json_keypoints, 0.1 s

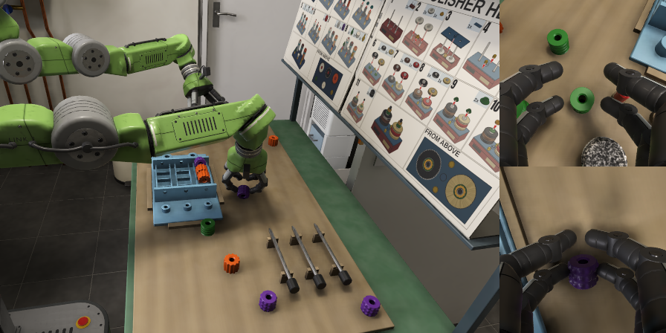R 641 1 45, 10 37 -92, 96 -26 0, 7, tips 18 -13 145, 18 10 144, -18 22 146, -18 -21 146. L 604 300 87, 33 -67 -66, -90 -44 0, 36, tips 18 26 147, 18 -26 146, -18 -27 146, -18 26 146. Base. Camera 424 -714 582, 25 80 -54, 97 -24 9
{"right": {"points": [628.9, -43.3, 156.1, 628.5, 4.6, 45.3, 654.3, -2.4, 45.4], "thumb": [18.4, -12.6, 144.9], "index": [18.4, 10.1, 144.2], "middle": [-18.4, 21.5, 146.2], "ring": [-18.4, -20.9, 146.5]}, "left": {"points": [564.4, 380.5, 166.5, 578.7, 287.4, 87.1, 629.0, 312.0, 87.0], "thumb": [18.4, 26.1, 146.7], "index": [18.4, -25.9, 146.5], "middle": [-18.4, -26.5, 146.4], "ring": [-18.4, 26.4, 146.4]}, "base": [0.0, 0.0, 0.000]}

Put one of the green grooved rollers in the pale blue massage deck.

{"right": {"points": [627.7, -48.4, 149.3, 629.2, 7.1, 42.2, 655.0, 0.1, 42.2], "thumb": [18.4, -13.0, 144.9], "index": [18.4, 10.6, 144.2], "middle": [-18.4, 13.4, 144.1], "ring": [-18.4, -12.8, 144.4]}, "left": {"points": [564.1, 379.7, 166.7, 578.6, 286.9, 87.0, 628.8, 311.6, 87.0], "thumb": [18.4, 26.3, 146.8], "index": [18.4, -26.2, 146.5], "middle": [-18.4, -26.3, 147.2], "ring": [-18.4, 26.2, 147.2]}, "base": [0.2, 0.0, 0.000]}
